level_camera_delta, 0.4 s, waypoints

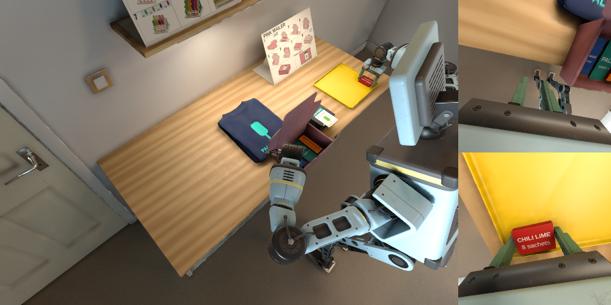R 831 1070 1204, -1 100 0, -70 -1 71, 77. L 230 957 485, 7 100 5, 74 -8 67, 28. Base. Camera 1090, 0 84 54, 100 0 0

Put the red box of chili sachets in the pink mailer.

R501500500500500500488 L500500500 B500500500
